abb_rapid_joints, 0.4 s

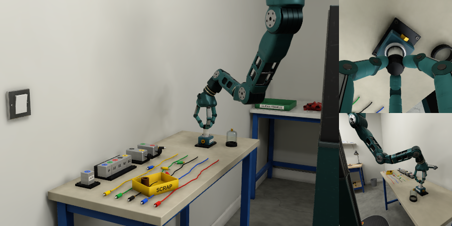R joints 48 27 79 28 -78 134, 453 -333 99, -1 0 -100, -100 1 1, 25, tips 0 -21 152, 19 11 152, -17 10 152. Torso joints 824. Base. Camera -100 1541 519, 36 -91 -18, -93 -37 0
MoveAbsJ [47.5,27.4,78.6,28.4,-77.9,134.2], vmax, fine, tool0;
g_MoveTo 25.2;
Set_thumb [0.0,-21.1,151.9];
Set_index [18.6,10.8,151.9];
Set_middle [-17.4,10.0,151.9];
Set_torso [824.1];
Set_base [0.0,0.0,0.0];

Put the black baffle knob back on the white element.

MoveAbsJ [49.6,39.9,56.2,39.7,-101.6,85.4], vmax, fine, tool0;
g_MoveTo 24.2;
Set_thumb [0.0,-20.8,152.6];
Set_index [17.7,10.4,153.0];
Set_middle [-16.7,9.8,152.9];
